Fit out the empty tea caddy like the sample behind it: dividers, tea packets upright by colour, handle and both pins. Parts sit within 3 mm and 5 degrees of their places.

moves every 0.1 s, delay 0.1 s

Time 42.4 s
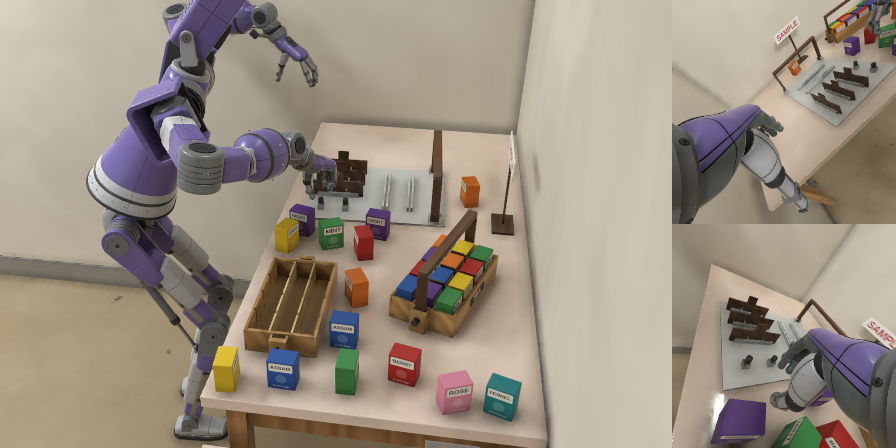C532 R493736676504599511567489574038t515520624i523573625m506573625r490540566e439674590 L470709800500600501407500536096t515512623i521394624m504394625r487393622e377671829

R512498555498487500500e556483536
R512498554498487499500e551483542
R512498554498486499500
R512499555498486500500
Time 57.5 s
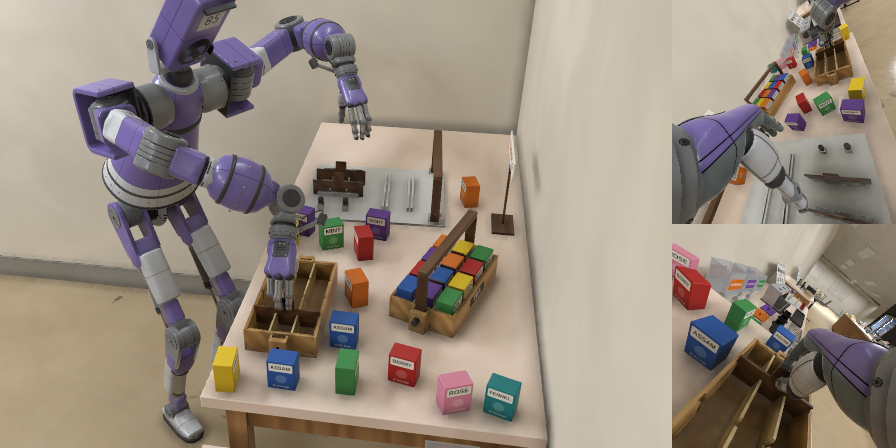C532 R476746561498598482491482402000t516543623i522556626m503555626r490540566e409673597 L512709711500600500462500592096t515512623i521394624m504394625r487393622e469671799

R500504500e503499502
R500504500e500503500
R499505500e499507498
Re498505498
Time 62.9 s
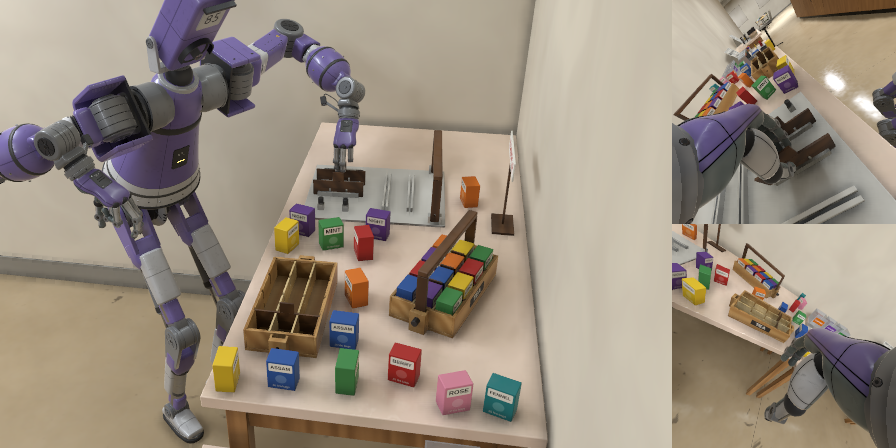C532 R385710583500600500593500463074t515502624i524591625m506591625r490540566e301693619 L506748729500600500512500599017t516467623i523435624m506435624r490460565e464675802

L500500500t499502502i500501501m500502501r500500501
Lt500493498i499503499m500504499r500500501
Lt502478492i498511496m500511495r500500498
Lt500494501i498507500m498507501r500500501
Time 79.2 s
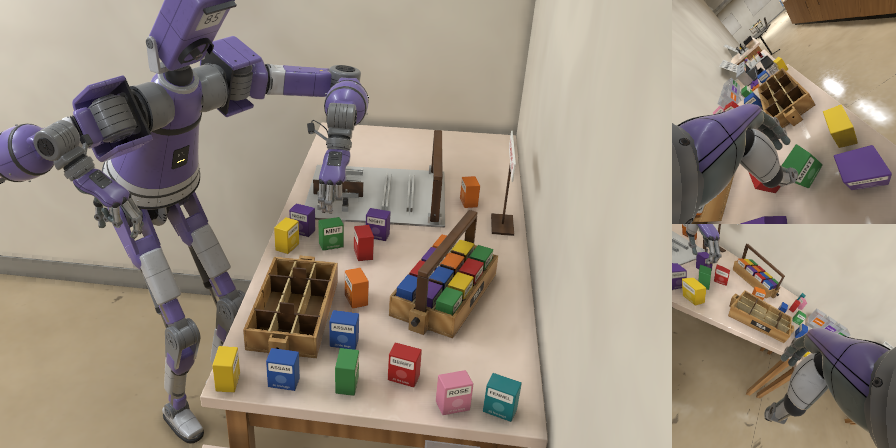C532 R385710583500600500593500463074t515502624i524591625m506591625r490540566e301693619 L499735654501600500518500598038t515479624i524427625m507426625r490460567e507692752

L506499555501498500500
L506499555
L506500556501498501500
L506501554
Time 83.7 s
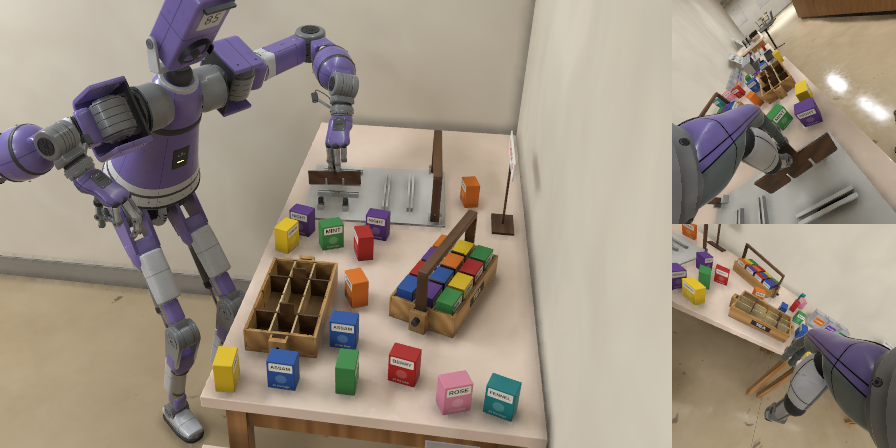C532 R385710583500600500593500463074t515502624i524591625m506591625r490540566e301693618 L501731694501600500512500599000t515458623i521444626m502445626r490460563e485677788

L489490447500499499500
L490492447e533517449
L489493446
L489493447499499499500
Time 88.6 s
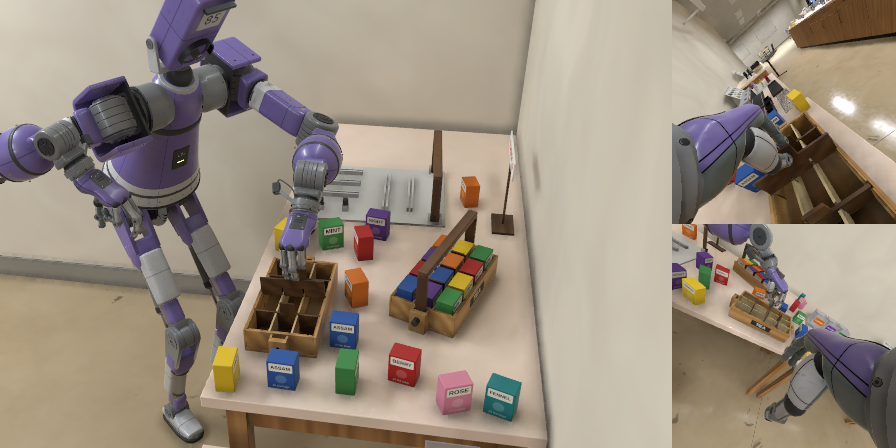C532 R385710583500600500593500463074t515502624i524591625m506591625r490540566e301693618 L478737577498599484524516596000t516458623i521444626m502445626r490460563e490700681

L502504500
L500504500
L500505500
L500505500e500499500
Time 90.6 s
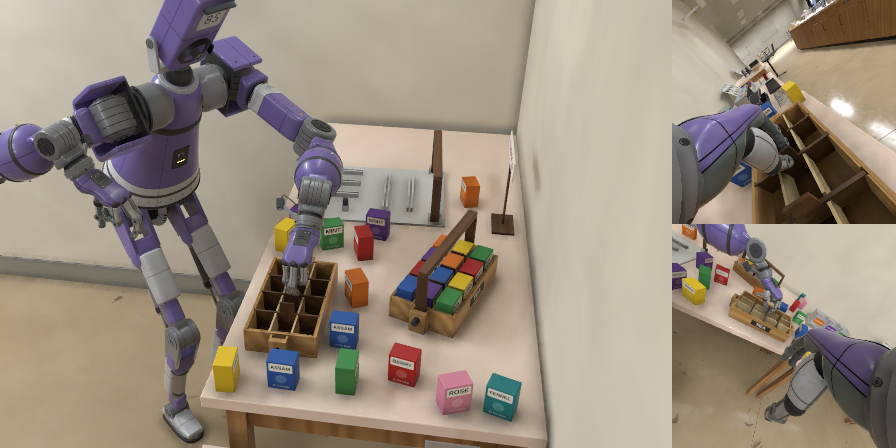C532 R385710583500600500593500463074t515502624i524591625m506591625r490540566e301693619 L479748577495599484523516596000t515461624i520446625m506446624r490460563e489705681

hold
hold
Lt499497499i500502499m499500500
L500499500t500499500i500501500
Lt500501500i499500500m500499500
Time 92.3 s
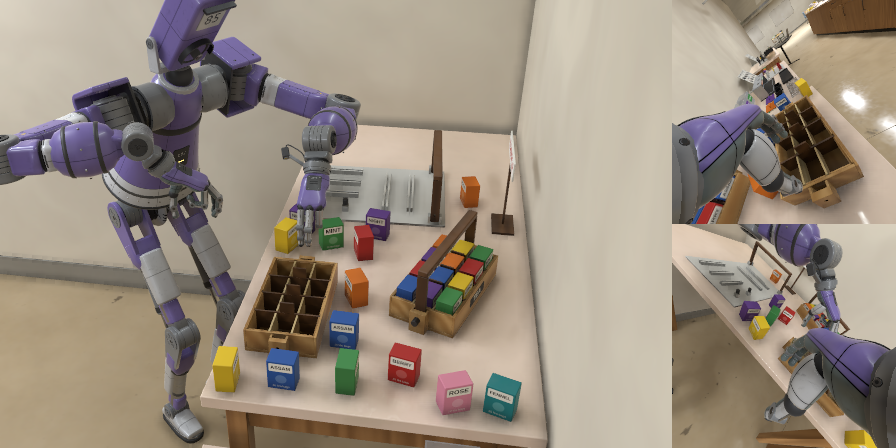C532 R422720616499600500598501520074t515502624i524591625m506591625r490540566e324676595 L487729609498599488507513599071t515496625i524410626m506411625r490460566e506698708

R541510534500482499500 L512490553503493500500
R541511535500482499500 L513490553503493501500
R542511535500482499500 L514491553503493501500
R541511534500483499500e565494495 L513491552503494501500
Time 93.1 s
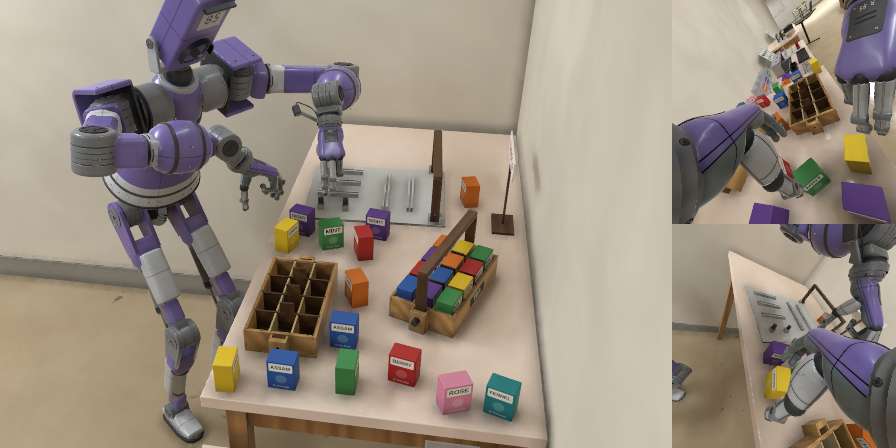C532 R457729646499600500574500568074t515502624i524591625m506591625r490540566e378666586 L497720655500600492487507599074t515498625i524409626m506409625r490460566e507690752

R541514534500482499500e556515518 L513490552503493501500
R539517533500483500500 L513491552502493500500
R536518530500484499500 L513491552502493500500
R525519522501488499500 L513491552502494501500
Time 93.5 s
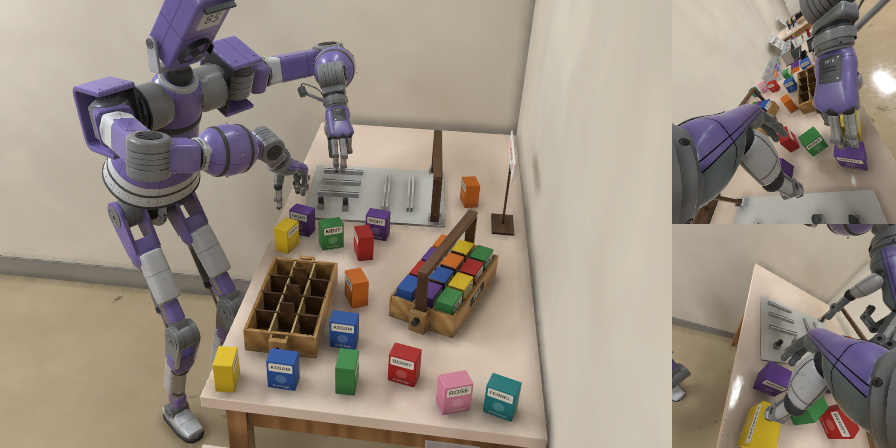C532 R474736661499600500554501584074t515502624i524591625m506591625r490540566e404673594 L503716677500600495476505597074t515498625i524409626m506409625r490460566e497682774

R514519512500492499500 L513490553502494501500
R505511504500496499500 L513491551503493500500e460487535
L512492550503493500500
L510493542502494501500
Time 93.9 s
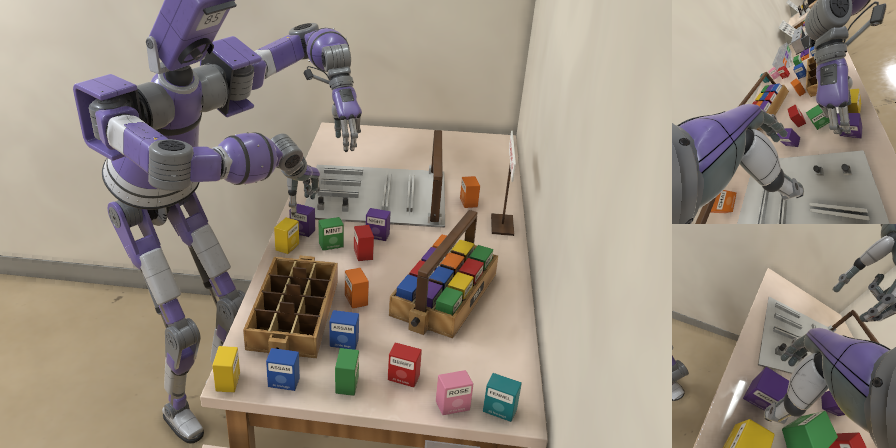C532 R480742666500600501544500590074t515502624i524591625m506591625r490540566e413681600 L508712700500600498467502594074t515498625i524409626m506409625r490460566e480675792

L508495531501496500500
L505497516501498500500
hold
hold
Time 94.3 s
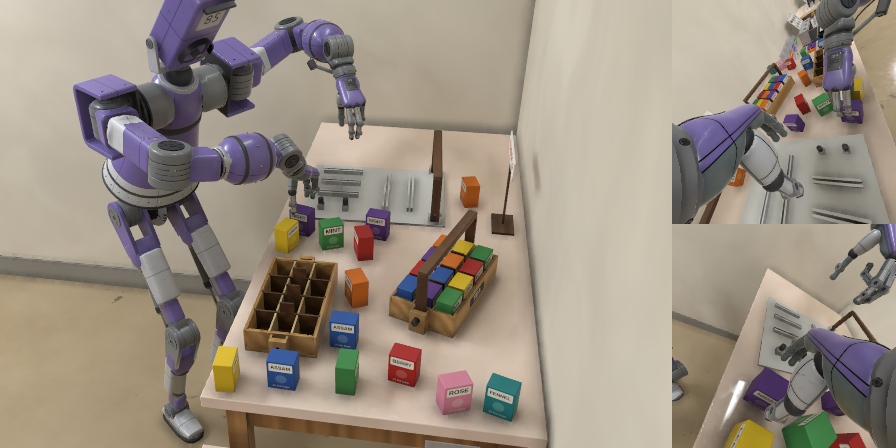C532 R480742666500600501544499590074t515502624i524591625m506591625r490540566e413681600 L511710711500600500462500593074t515498625i524409626m506409625r490460566e469672799

hold
R500507499t500503500i500497500m500497500
R500513499499500500500t500508500i500491500m500492500e501503501
R500516499t500512500i500487500m500488500e501504501
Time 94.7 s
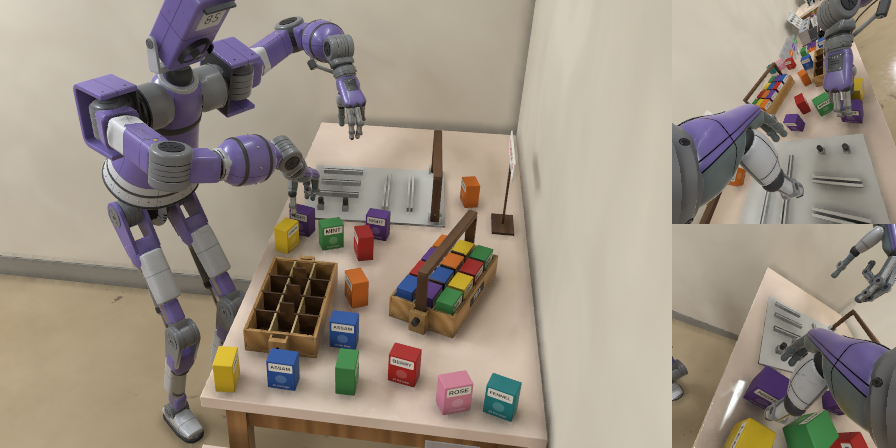C532 R480744665500600500544500590071t515504624i524589625m506590625r490540566e413682600 L511710711500600500462500593074t515498625i524409626m506409625r490460566e469672799

R500514500t500512500i500488500m500488500
R500509500t500511500i500488500m500488500
R500504500t500510500i500489500m500488500
Rt500509500i500495500m500495500
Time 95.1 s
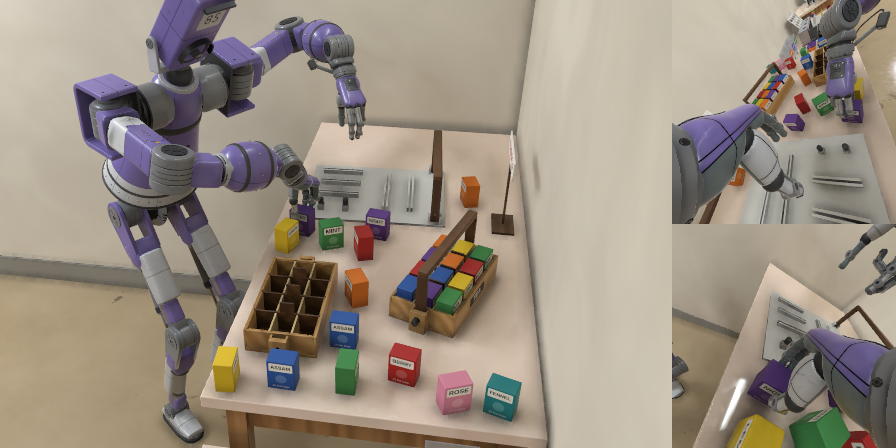C532 R480749665500600500544500590039t515519625i524572625m506573626r490540566e414684600 L511710711500600500462500593074t515498625i524409626m506409625r490460566e469672799

Rt500498500i499500500m500496500
Rt501505498i499497499m500497498r500500499
Rt501512497i499492498m500493497r500500497
Rt502520496i499490498m500492497
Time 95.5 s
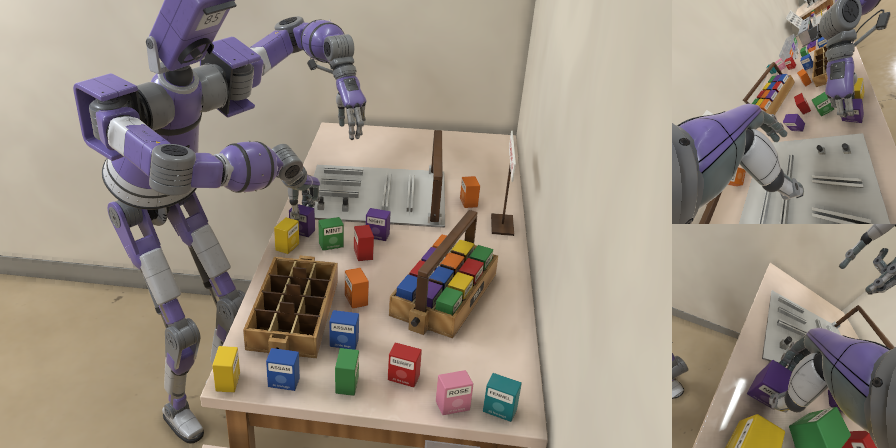C532 R480749665500600500544500590037t515519624i523571625m506571625r490540566e414684600 L511710711500600500462500593074t515498625i524409626m506409625r490460566e469672799

Rt501519496r500500497
R500497500500501500500t501520496i499490498m500491498r500500497
R500485499500505500500t501519496m500490497
R500471498500510500500r500500497
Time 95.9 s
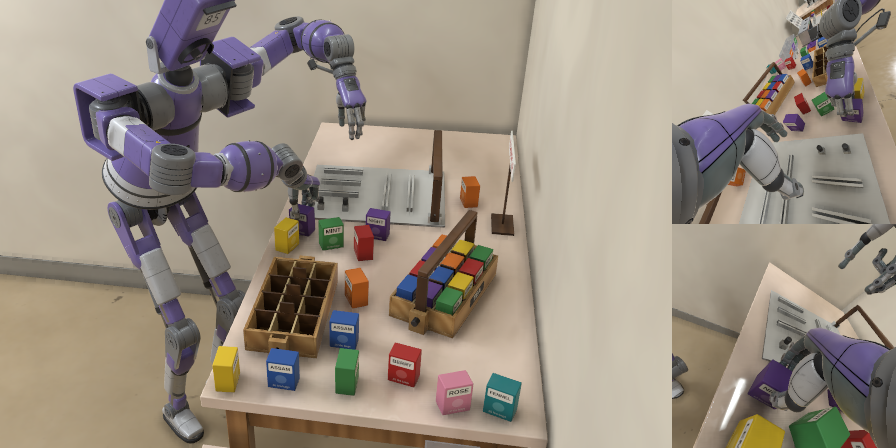C532 R480748665500600500546500589034t515521624i523570625m506570625r490540562e413684600 L511710711500600500462500593074t515498625i524409626m506409625r490460566e469672799

R500460494500515500500r500501497e489464494
R500455487500520500500e485458494
R501454478500522500500r500501497e478460492
R501461470501522500500e477469492
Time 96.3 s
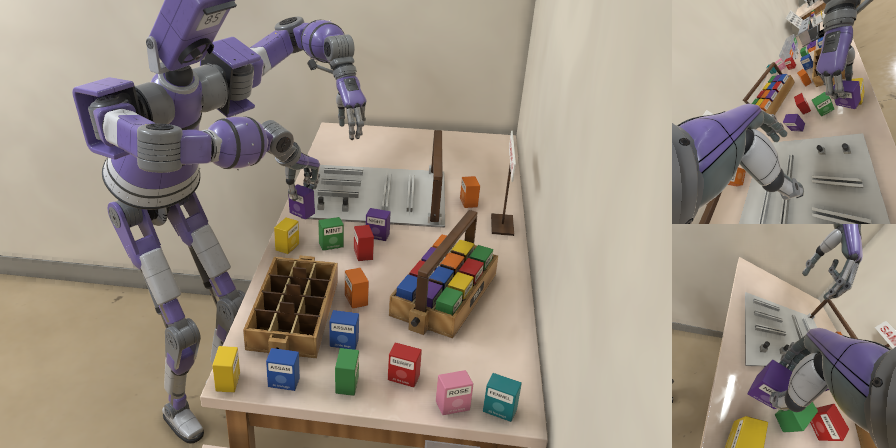C532 R480731661500600499566500575034t515521624i523570625m507570625r490541559e409670598 L511710711500600500462500593074t515498625i524409626m506409625r490460566e469672799

R502467461500522500500e474474492 L500500500
R502478456500522501500r500501499e475483492
R502484451500522500500e477488493
R502490449500522500500e477491493
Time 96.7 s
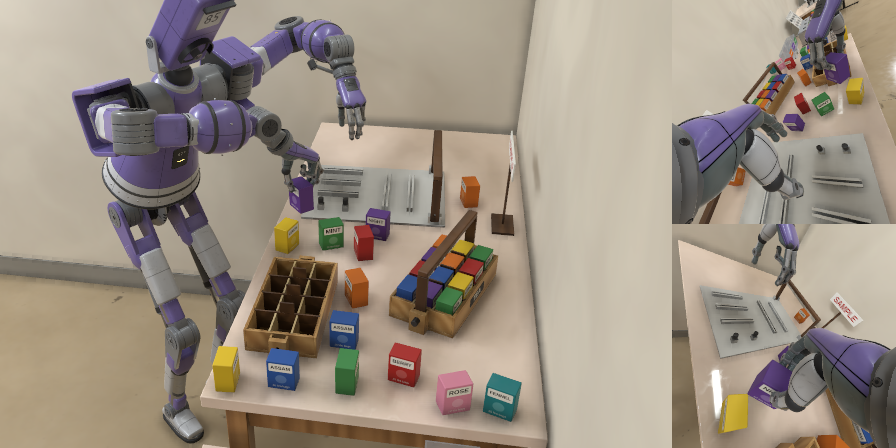C532 R481718641500600500589500545034t515521624i523570625m507570625r490542556e396658593 L511710711500600500462500593074t515498625i524409626m506409625r490460566e469672799

R503495449500522500500e481492495
R503500449500522500500
R502504448499522500500
R502507449499522500500
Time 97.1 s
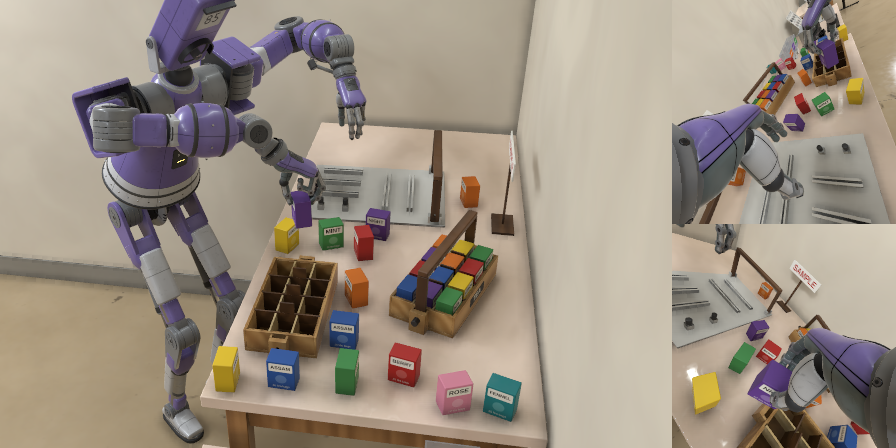C532 R482717621500600500598500518034t515521624i523570625m507570625r490543556e390656592 L511710711500600500462500593074t515498625i524409626m506409625r490460566e469672799

R502511454500520500500
R502515460500519500500e498501499
R501517474499514500500
R501517488499508500500
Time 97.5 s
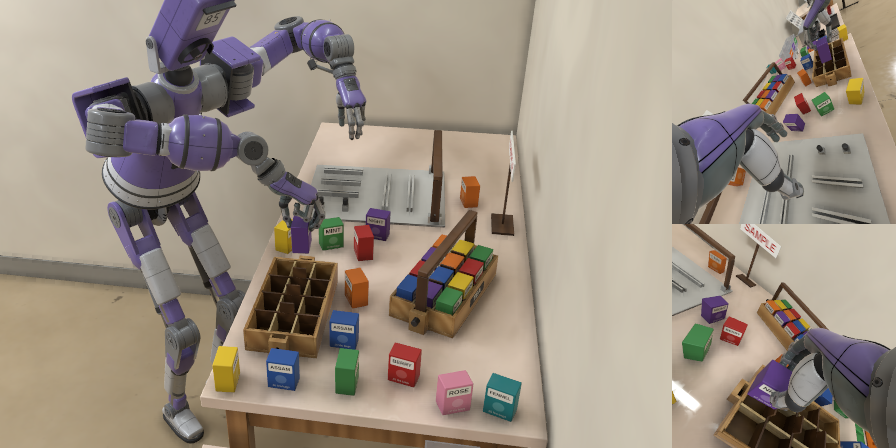C532 R483722602500600501599500488034t515521624i523570625m507570625r490543556e387658590 L511710711500600500462500593074t515498625i524409626m506409625r490460566e469672799

R500512497
hold
R500500501499500500500
hold
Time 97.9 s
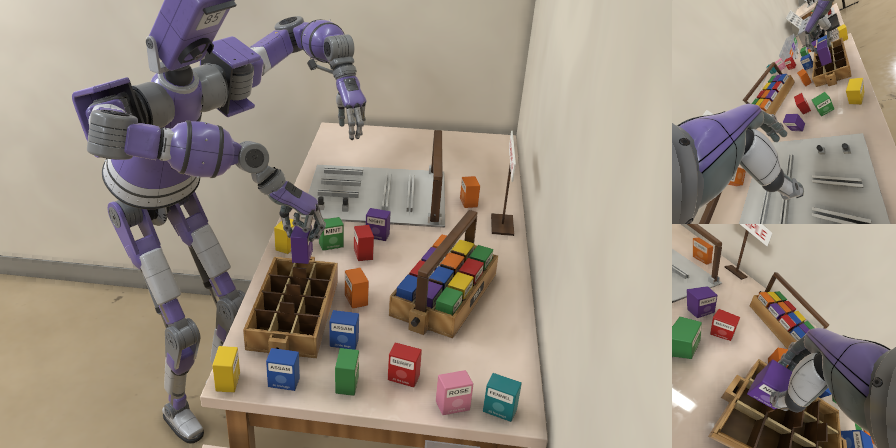C532 R483726601500600500599500484034t515521624i523570625m507570625r490543556e388659590 L511710711500600500462500593074t515498625i524409626m506409625r490460566e469672799

hold
R500500500
hold
R500501500
R500503500501501501500
R500504500
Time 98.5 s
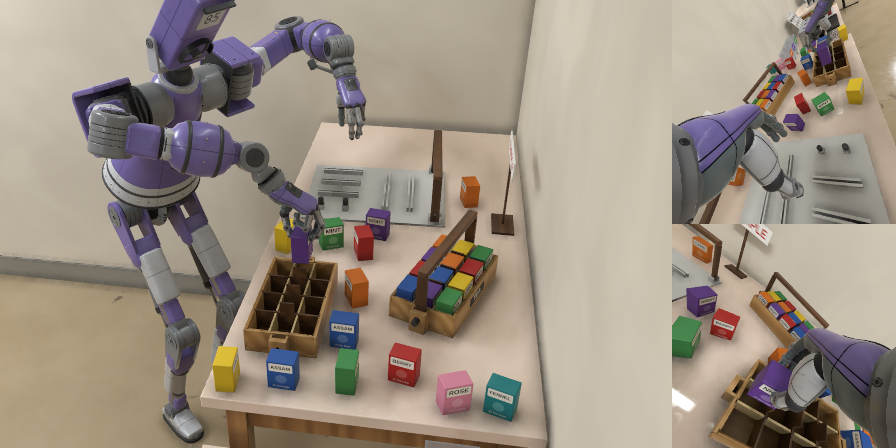C532 R483726601500600500599500484034t515521624i523570625m507570625r490543556e388659590 L511710711500600500462500593074t515498625i524409626m506409625r490460566e469672799

R500504500
R500504500500501501500
R500505500
R500506500500500500500
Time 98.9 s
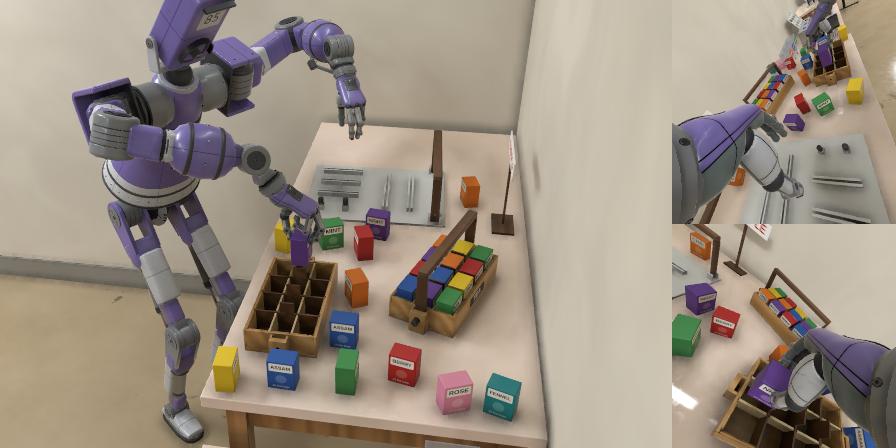C532 R483728601498600501598502482034t515521624i523570625m507570625r490543556e389659590 L511710711500600500462500593074t515498625i524409626m506409625r490460566e469672799

R500506500
R500505499
R500506500
R500506500
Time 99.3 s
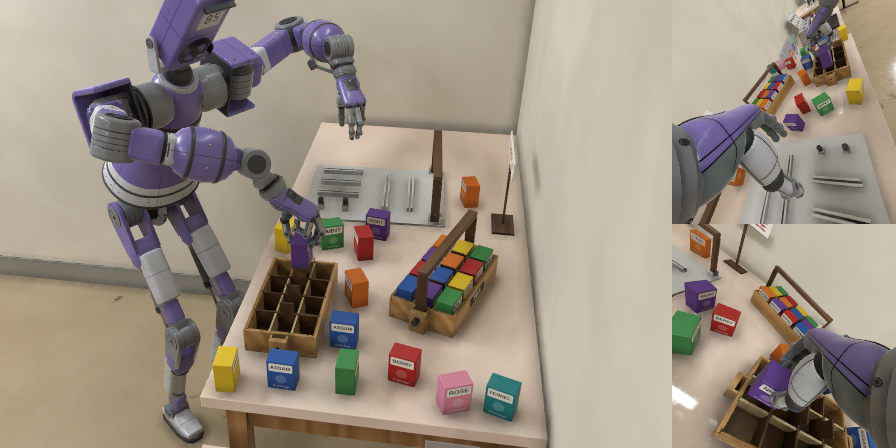C532 R483731601498600500598502483034t515521624i523570625m507570625r490543556e389661590 L511710711500600500462500593074t515498625i524409626m506409625r490460566e469672799

R500506500
R500505500
R500505500
R500506500
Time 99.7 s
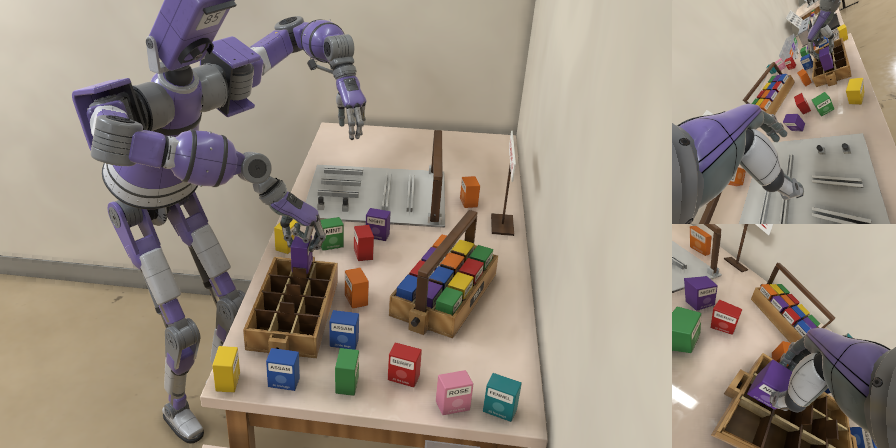C532 R483733601498600500598502483034t515521624i523570625m507570625r490543556e390662590 L511710711500600500462500593074t515498625i524409626m506409625r490460566e469672799

R500506500
R500506500
R500506500
R500506500e502501500
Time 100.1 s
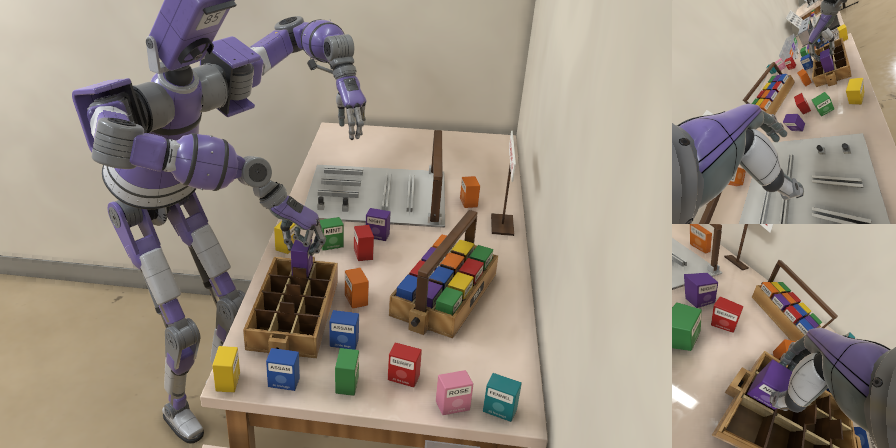C532 R483736601498600501598502483034t515521624i523570625m507570625r490543556e390663590 L511710711500600500462500593074t515498625i524409626m506409625r490460566e469672799

R500505500e502500500
R500505500e501500500
R500506500
R500505500
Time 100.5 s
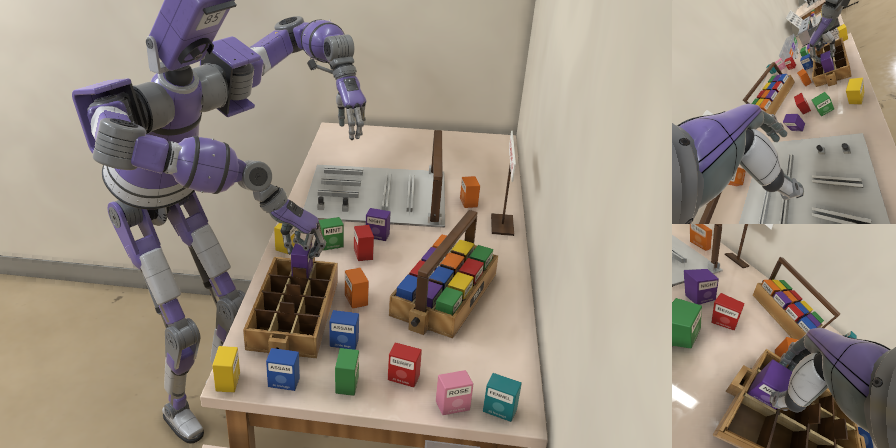C532 R483738601498600501598502483034t515521624i523570625m507570625r490543556e391664590 L511710711500600500462500593074t515498625i524409626m506409625r490460566e469672799

R500505500
R500506500
R500506500
R500506500
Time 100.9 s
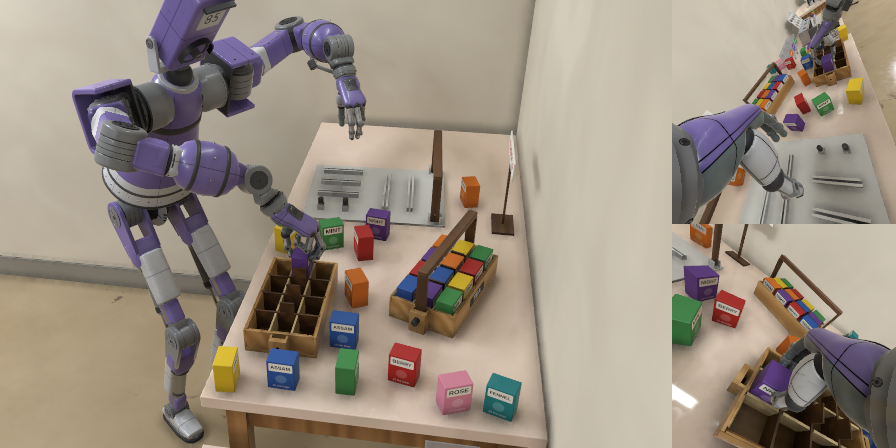C532 R483741601498600500598502483034t515521624i523570625m507570625r490543556e391665590 L511710711500600500462500593074t515498625i524409626m506409625r490460566e469672799

R500506500
R500506500
R500505500
R500505500
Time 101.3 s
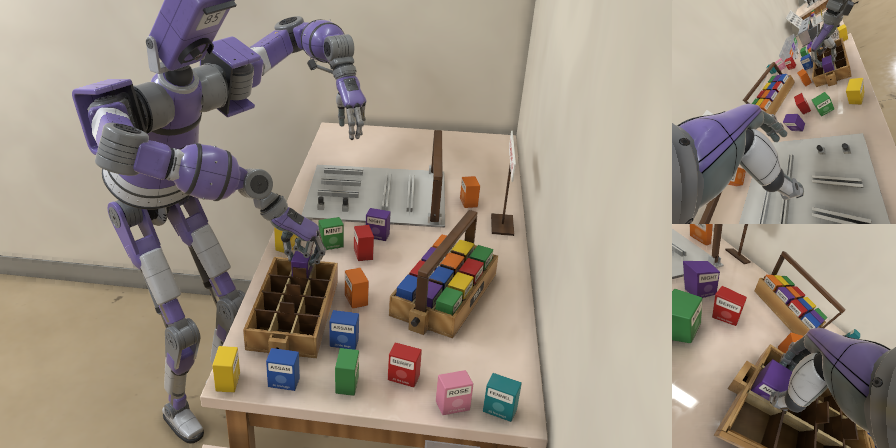C532 R483743601498600501598502483034t515521624i523570625m507570625r490543556e392667589 L511710711500600500462500593074t515498625i524409626m506409625r490460566e469672799

R500506500
R500506500
R500506500
R500505500
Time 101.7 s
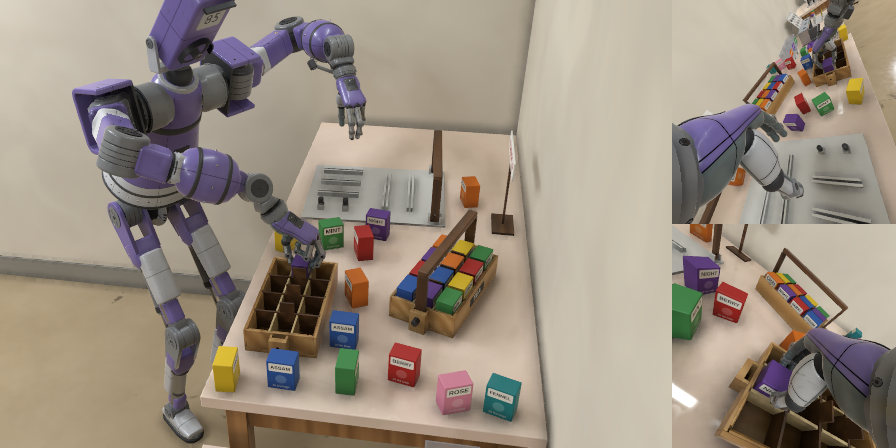C532 R483746601498600500598502483034t515521624i523570625m507570625r490543556e392668589 L511710711500600500462500593074t515498625i524409626m506409625r490460566e469672799

R500505500
R500504500
hold
hold
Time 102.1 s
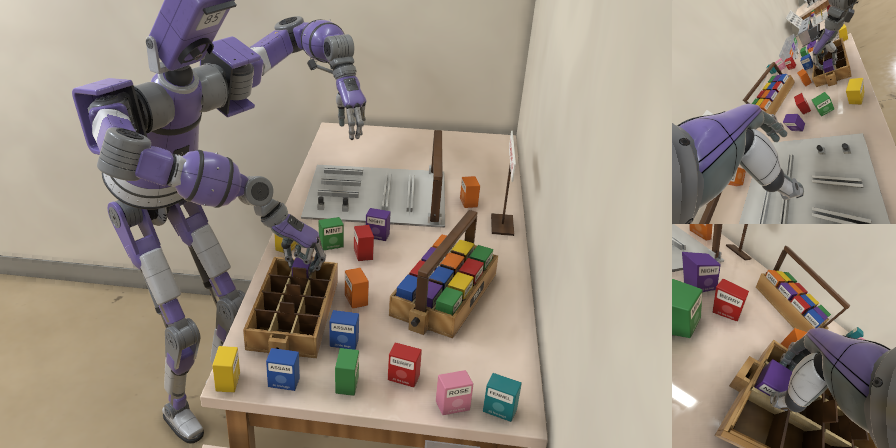C532 R483747601498600500598502483034t515521624i523570625m507570625r490543556e392669589 L511710711500600500462500593074t515498625i524409626m506409625r490460566e469672799

R500502501t501510498i500495499m499495499 L511495499500496500500
Rt501500500i500499500m500499500 L523490498500492500500
R500502500t500499500i500501500m500501500 L536488497500488500500
Rt500499500i500502500m500502500 L545489496500485500500
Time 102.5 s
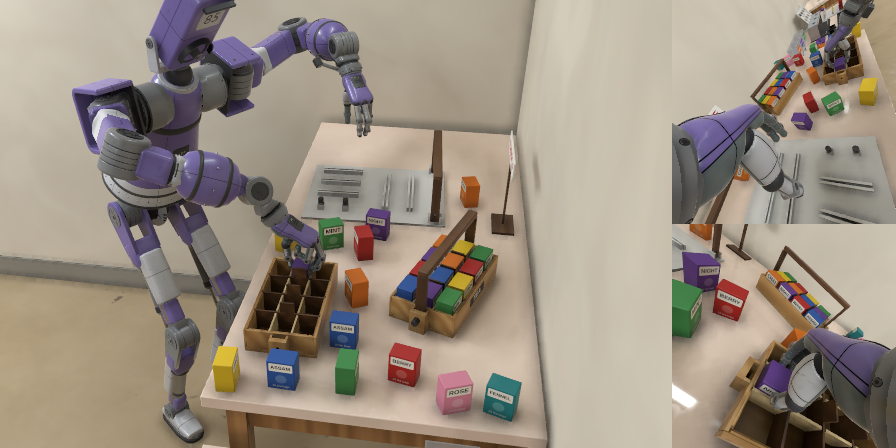C532 R483747601499600500598502483037t515519624i523571625m506571625r490543556e392670589 L520707711500600500453500588074t515498625i524409626m506409625r490460566e474672796

R499501500t500499500i500503500m500502500 L551490495500483500500
R500498500t500498500i500503500m500503500 L553491495500482499500
R500488500t500492500i500509500m500510500r500499504 L553493495500482499500
R498479500t500487500i500513500m500514500r500498506e495484501 L553495495500483499500
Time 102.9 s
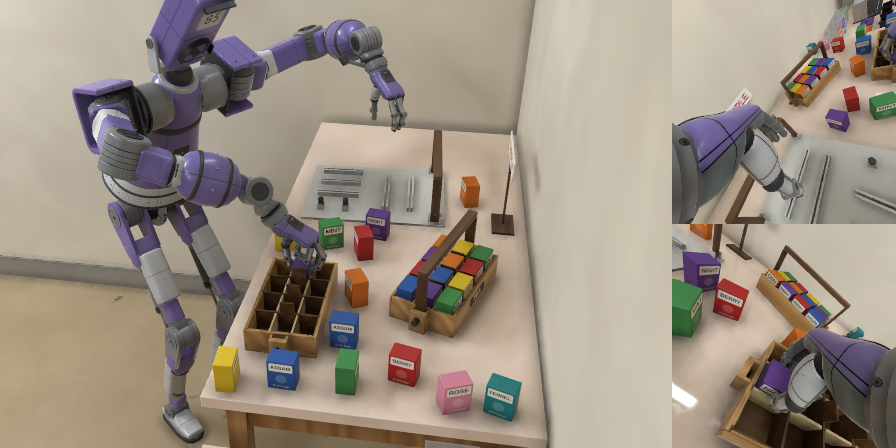C532 R483747601498600500598502483042t515518624i523574625m506574625r490543556e392670589 L539703709499600500434500575074t515498625i524409626m506409625r490460566e484675789

R488475498500501500500t500485500i500516500m500516500r500498507 L553498495500483499500
R477475496500502500500t500490500r500499505 L553500495501482499500
R464476493500502500500r500500504 L553502495501482499500e525509465
R456480491501503500500 L551506495501483499500
